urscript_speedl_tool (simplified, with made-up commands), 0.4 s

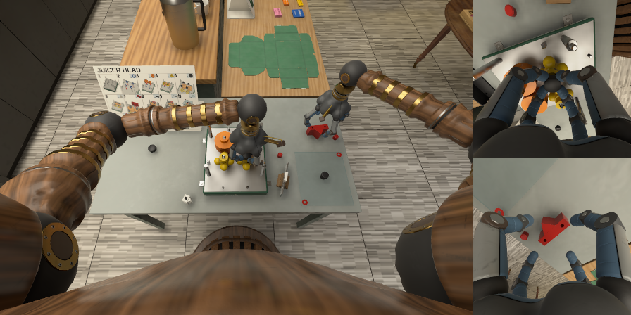R 388 796 561, 0 100 0, -10 0 99, 104, tips 0 -62 179, 61 0 179, 0 62 179, -62 0 179. L 41 749 375, -1 100 0, 47 1 -88, 29, tips 0 24 178, 24 0 178, -1 -25 179, -26 1 178. Base. Head 0 64. Camera 886, 0 90 44, 100 0 0

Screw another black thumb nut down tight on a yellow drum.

right: speedl(in_tool([0.000, 0.000, 0.000, 0.00, 0.00, 0.00]), a=5)
right: rq_move(120)
right: set_thumb([0.000, 0.000, 0.000])
right: set_index([0.000, 0.000, 0.000])
right: set_middle([0.000, 0.000, 0.000])
right: set_ring([0.000, 0.000, 0.000])
left: speedl(in_tool([-0.005, -0.002, 0.005, 0.00, 0.00, 0.00]), a=5)
left: rq_move(236)
left: set_thumb([0.000, 0.000, 0.000])
left: set_index([0.000, 0.000, 0.000])
left: set_middle([0.000, 0.000, 0.000])
left: set_ring([0.000, 0.000, 0.000])
set_base([0.000, 0.000, 0.000])
set_head([0.00, 0.00])
